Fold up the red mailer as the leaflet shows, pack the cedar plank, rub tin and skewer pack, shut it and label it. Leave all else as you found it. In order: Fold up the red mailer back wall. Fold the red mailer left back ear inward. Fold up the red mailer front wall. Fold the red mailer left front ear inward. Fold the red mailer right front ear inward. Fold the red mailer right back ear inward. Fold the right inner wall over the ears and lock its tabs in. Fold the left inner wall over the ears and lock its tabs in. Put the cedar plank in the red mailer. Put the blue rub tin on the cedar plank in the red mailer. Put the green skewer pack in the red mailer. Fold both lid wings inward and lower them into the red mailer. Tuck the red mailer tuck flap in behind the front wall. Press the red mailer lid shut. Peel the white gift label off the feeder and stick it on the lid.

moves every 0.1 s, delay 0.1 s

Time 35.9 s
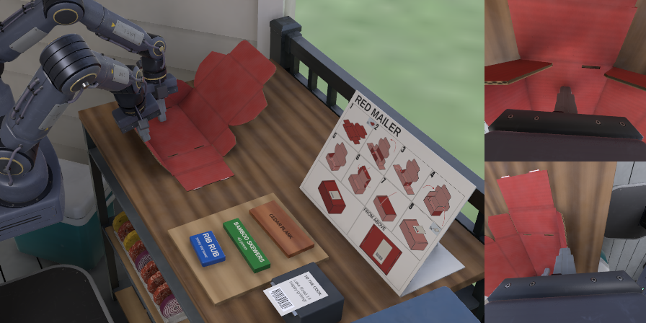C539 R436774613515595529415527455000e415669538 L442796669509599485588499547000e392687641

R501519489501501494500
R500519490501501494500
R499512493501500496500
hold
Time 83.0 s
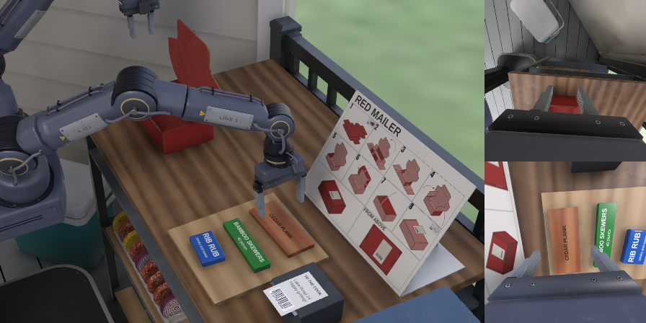C539 R525777551507599488414500450100e445697553 L426751719500600500588500547048e382676655

R500498500 L498500501
L497500501
R499498500
hold
hold
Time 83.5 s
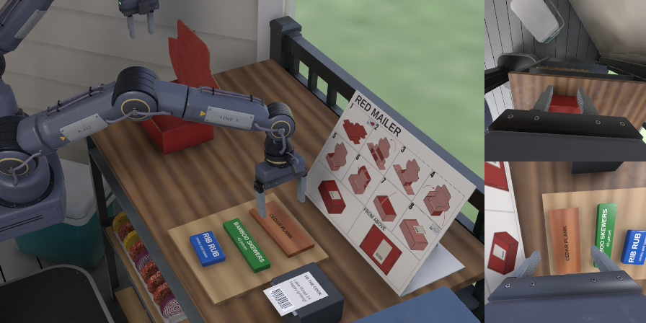C539 R526776551507599488414500450100e445697553 L425751719500600500588500547048e382676655

R498501501
R498513500
R499526499
R499533499
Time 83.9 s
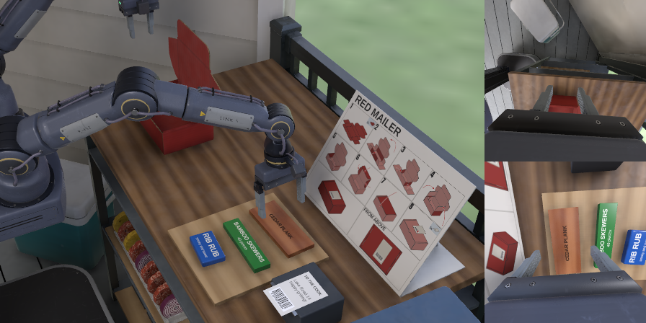C539 R525780551507599488414500450100e446699553 L425751719500600500588500547048e382676655

R498531500
R498522500
R499513500
R499505501
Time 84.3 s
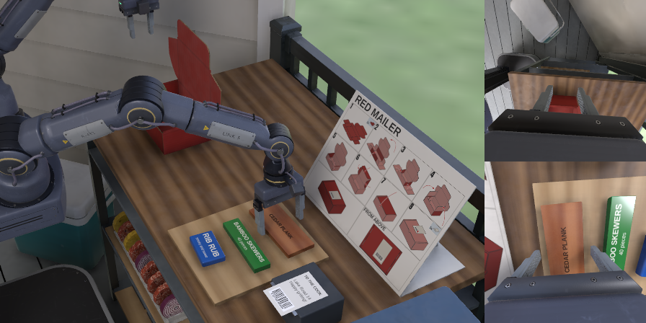C539 R525792551507599488414500450100e448704553 L425751719500600500588500547048e382676655

hold
hold
R499498500500500500471
hold
R498499500
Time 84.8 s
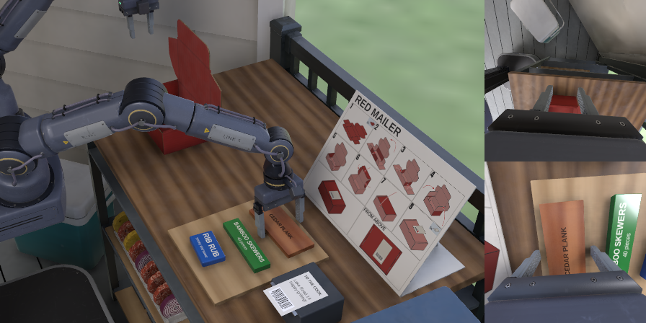C539 R526793551507599488414500450100e449704553 L425751719500600500588500547048e382676655

hold
hold
hold
hold
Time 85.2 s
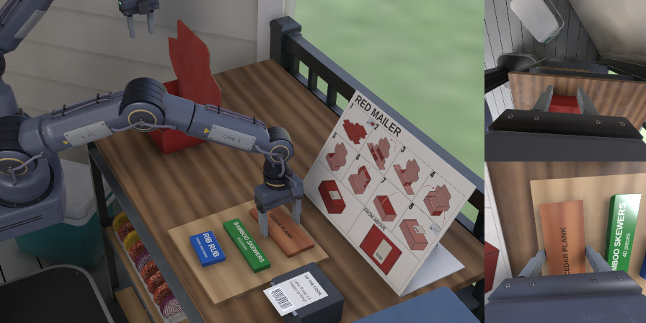C539 R525793551507599488414500450075e448704553 L425751719500600500588500547048e382676655

hold
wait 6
R498477501
R496456503
R487453513
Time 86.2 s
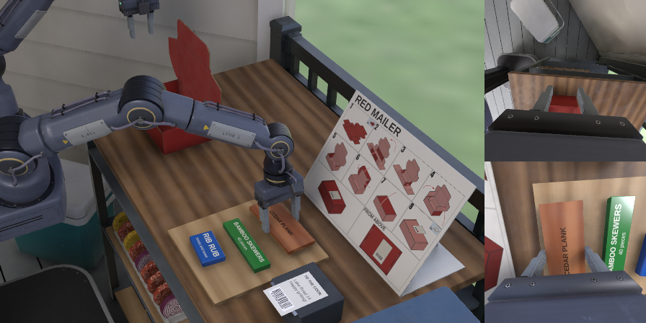C539 R525784551507599488414500450075e446699553 L425751719500600500588500547048e382676655

R476465524
R468478534
R464488538
R462493539499501501500
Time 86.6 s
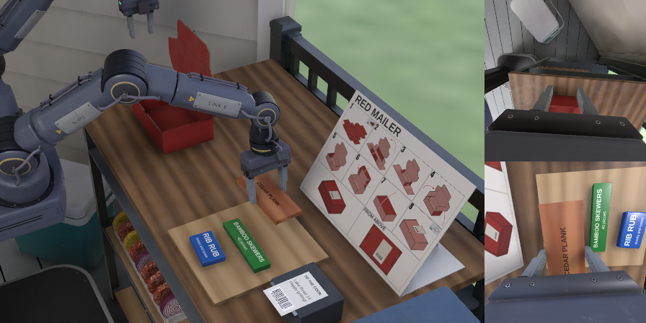C539 R513774564507599488414500450075e438685557 L425751719500600500588500547048e382676655

R462493538
R462492540500501500500
R463492539
R463492540e482484515
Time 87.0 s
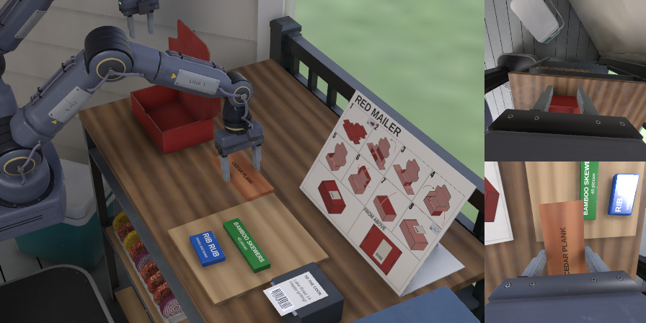C539 R498771581507599487413500451075e429676562 L425751719500600500588500547048e382676655

R463493539e484486515
R463493538e485488514
R463493538
R465494539
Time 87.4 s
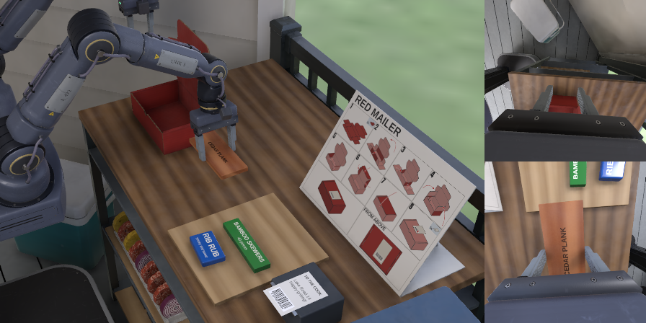C539 R482769598507599487413500451075e422670568 L425751719500600500588500547048e382676655

R466495541
R469497544500501500500 L499499500
R472499546
R475500546
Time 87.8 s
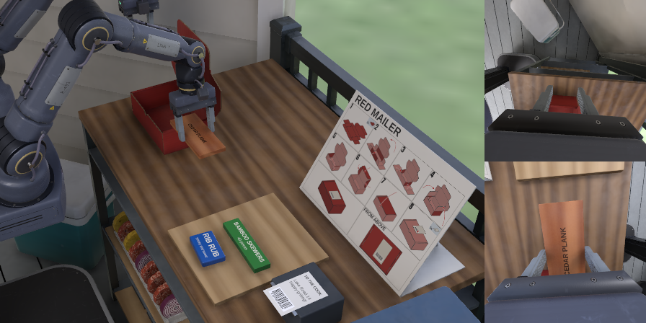C539 R470768617507599487412500452075e418669576 L425751719500600500588500547048e382676655

R475501547
R474500549
R475500546
R475500548
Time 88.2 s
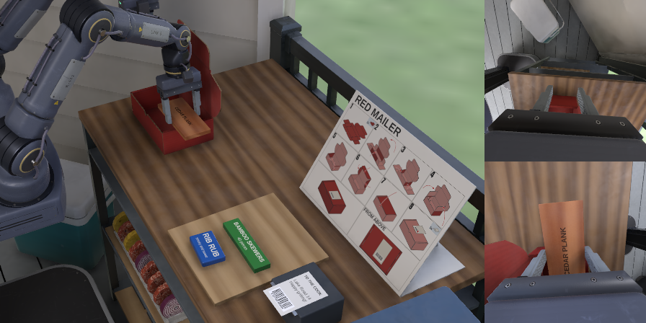C539 R459768637507599487412500452075e416671588 L425751719500600500588500547048e382676655

R475501548
R475503547
R477508544
R484523533
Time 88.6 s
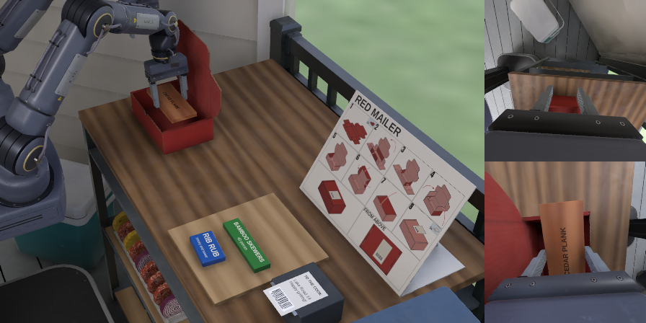C539 R449770658507599487412500452075e414677602 L425751719500600500588500547048e382676655

R493540519501500500500
R499549507e507524522
R502548502e507524518
R501534500e506518512
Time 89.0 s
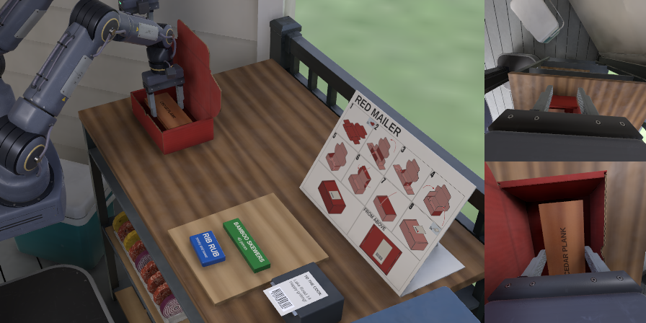C539 R448789663507599487412500452075e416687612 L425751719500600500588500547048e382676655

R500517499e504510506
R500507499
R499507498500500500515
hold
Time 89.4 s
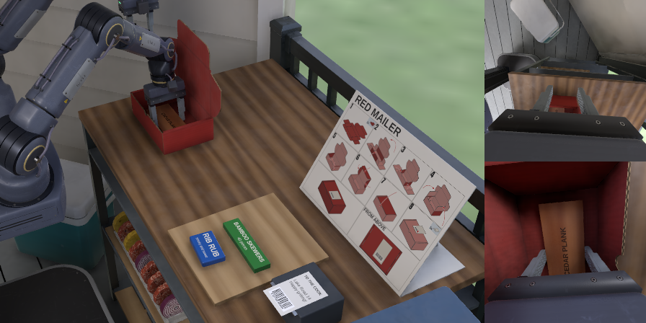C539 R448795663507599488412500452075e417690613 L425751719500600500588500547048e382676655

hold
R500500499
hold
hold
hold
